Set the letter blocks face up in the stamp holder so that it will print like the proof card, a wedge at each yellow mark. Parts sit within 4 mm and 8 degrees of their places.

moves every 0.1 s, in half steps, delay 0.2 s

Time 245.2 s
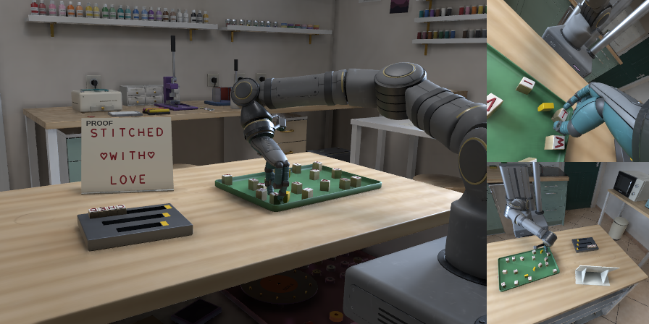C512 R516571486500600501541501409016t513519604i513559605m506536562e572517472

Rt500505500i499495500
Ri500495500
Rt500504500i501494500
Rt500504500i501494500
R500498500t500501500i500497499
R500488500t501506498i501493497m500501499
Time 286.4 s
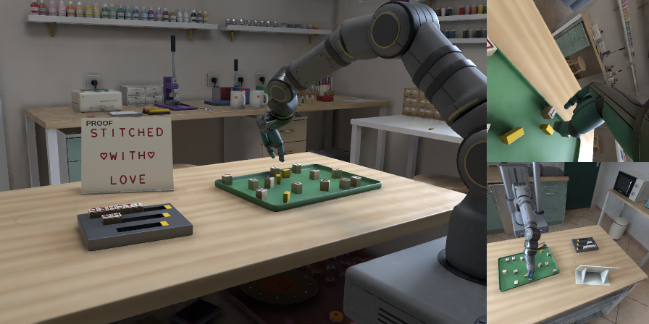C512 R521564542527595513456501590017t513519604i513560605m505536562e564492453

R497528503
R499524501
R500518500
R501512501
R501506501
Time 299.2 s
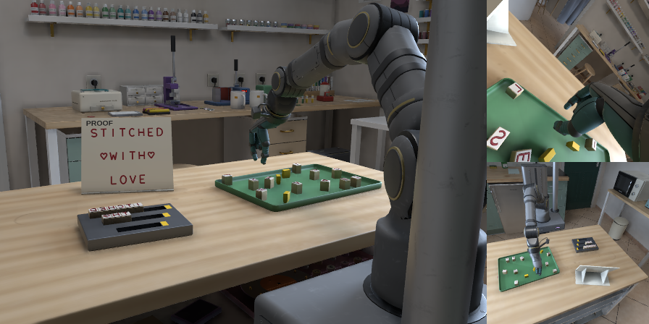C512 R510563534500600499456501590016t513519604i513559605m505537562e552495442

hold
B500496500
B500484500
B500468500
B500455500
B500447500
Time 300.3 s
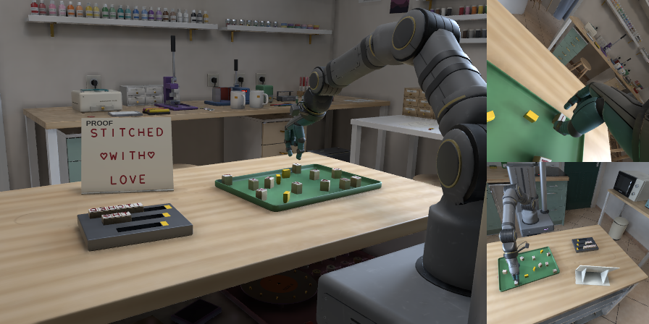C512 R535564550500600499457501590016t513519604i513559605m505537562e576495458

hold
hold
hold
hold
hold
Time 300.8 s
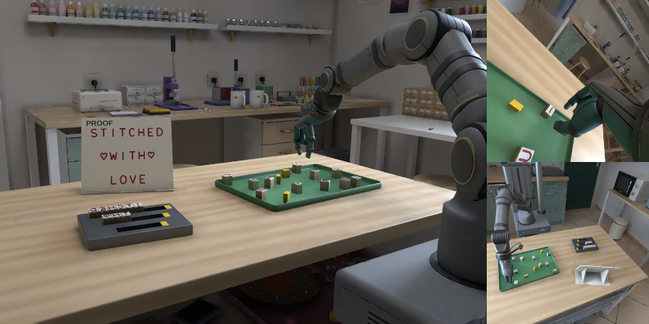C512 R539563553500600499457501590016t513519604i513559605m505537562e581495461

hold
R492504500
R483510500500498500500
R476520499
R477526500
R483530500500498500500
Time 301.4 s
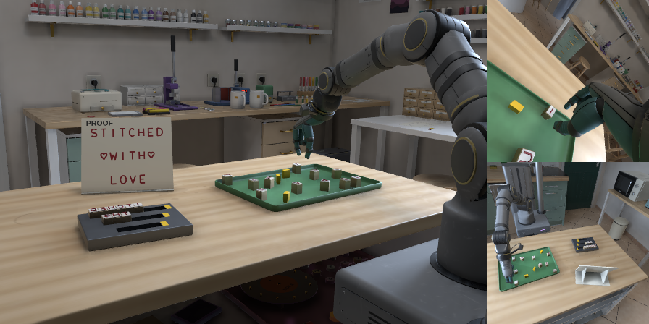C512 R538564553500600499457501590016t513519604i513559605m505537562e581496461

R492528500
R497522500
R500514500
R500508500
hold
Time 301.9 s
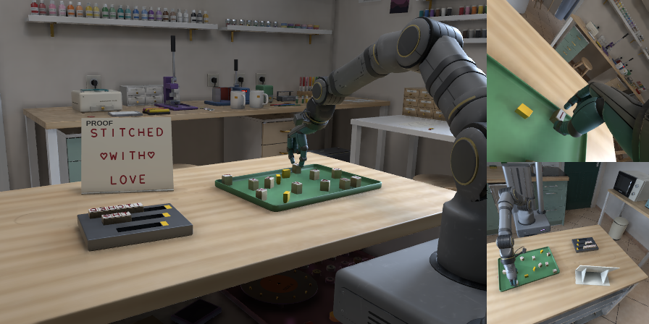C512 R535570553500600499456501590016t513519604i513559605m505537562e579498463

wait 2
Rt500502500i500499500
R501500501t500504500i500496500
Rt500504500
R500502500t500504500i500496500
Rt500504500i500496500
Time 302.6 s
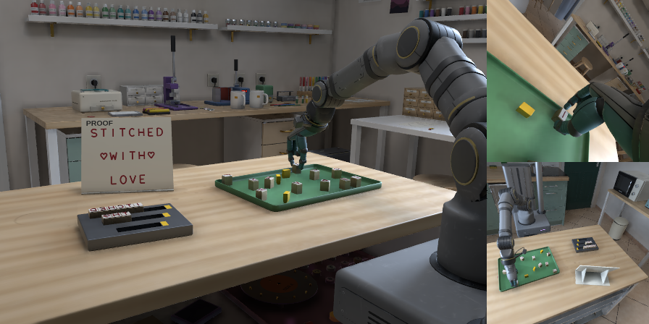C512 R535571553500600499456501590014t513521604i513559605m505537562e579498463

R500498500i500496500
R500488500t500499500i500498500
R500476500t500503499i501495499
R499452499t501509497i502491497m500500497
R494434492t501514496i502488496
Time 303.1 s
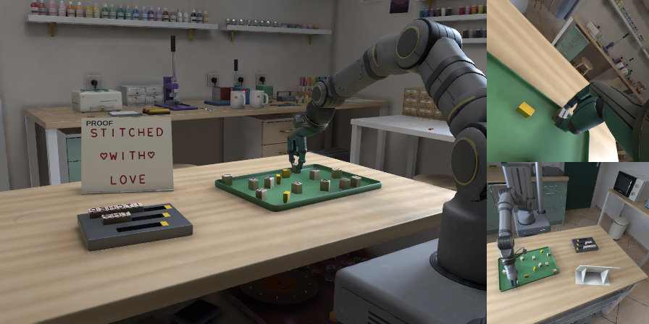C512 R535571553500600499456501590009t513524605i513555605m505537562e579498463

R474430466
R449440435m500500497
R425464406
R412486387m500500497
R407500380m500500497
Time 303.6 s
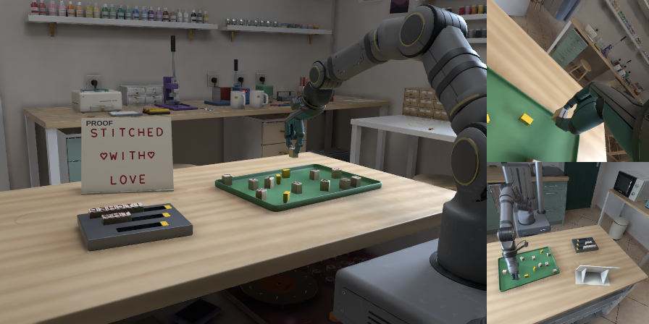C512 R531559548500600499456501590007t513526604i513553605m505537559e578492458

R405504377
R403504379
R403506379t502513496m500500498
R405506378
R405506378
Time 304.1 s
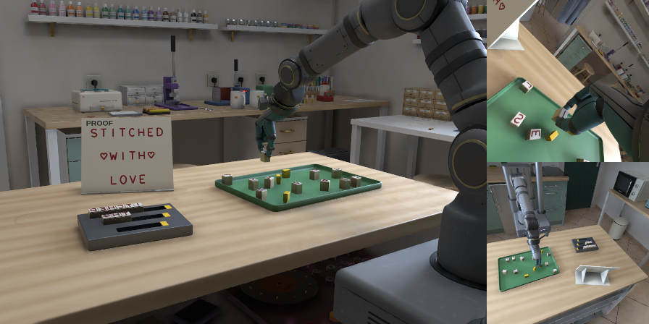C512 R511558523500600500456500590007t513526604i513553605m506537555e569482443

R402504378
R402506378
R403506379
R405506378
R403504379e457514472
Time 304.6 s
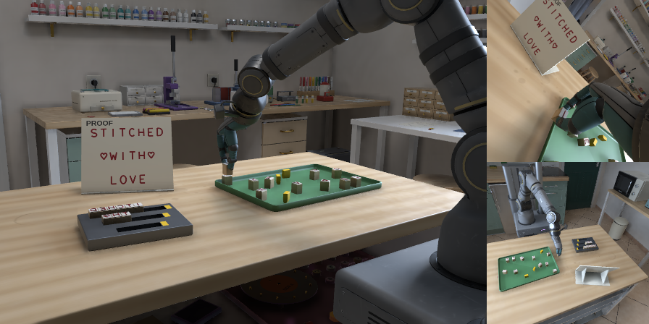C512 R490559496500600499456501590007t513526604i513553605m506537553e561480431

R403504379e455520475
R403506379
R407506380
R419504397
R437502418
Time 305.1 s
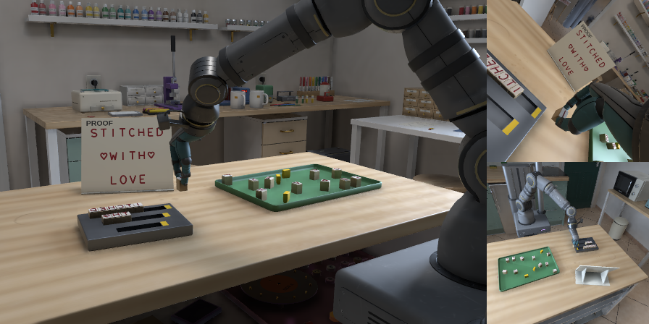C512 R468560470501600499456501590007t513526604i513553605m506537553e551483424

R457502447
R473502465
R486500480
R493500490
hold
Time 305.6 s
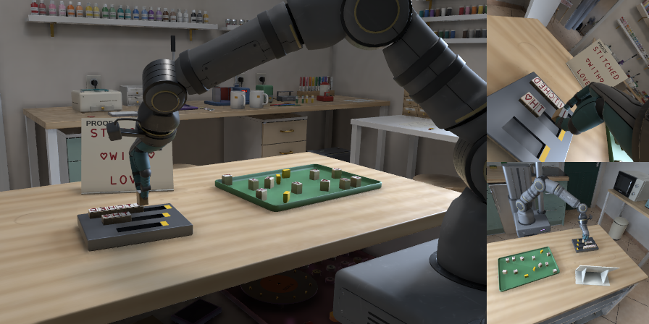C512 R455561452501600499456501590007t513526604i513553605m506537553e543488419

hold
R500498500
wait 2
R501500501
R501504501499502504500
R501508501496504507500
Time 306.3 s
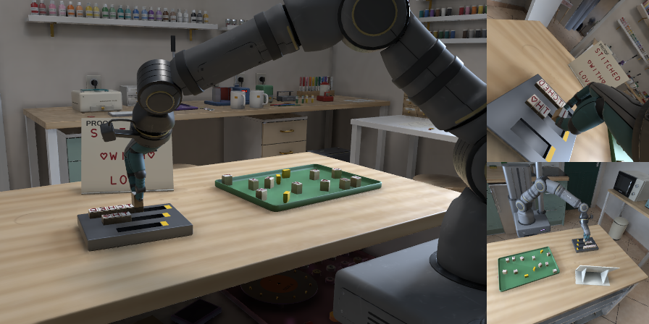C512 R454561451500600499456501590007t513526604i513553605m506537553e542489419

R500510500496504507500
R500512500
R500514500
R500514500
R500514500
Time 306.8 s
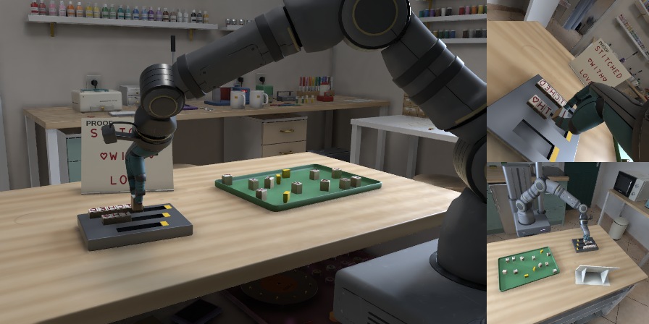C512 R454563451497600497458501591007t513526604i513553605m506537553e542489419

R501512501
R500512503
R500510503
R499510501
R500510500
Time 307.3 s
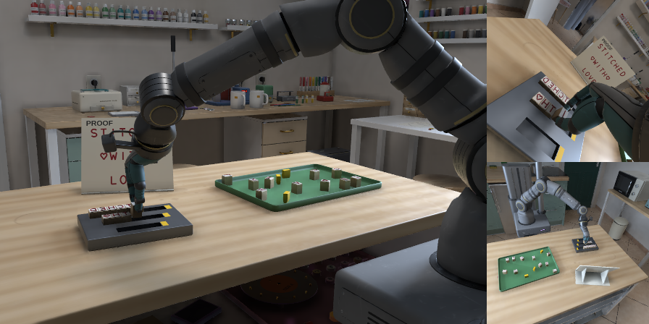C512 R453566450497600497457501591007t513526604i513553605m506537553e541490419

R500510500
R500510500
R500508500
R500504500
R500502500
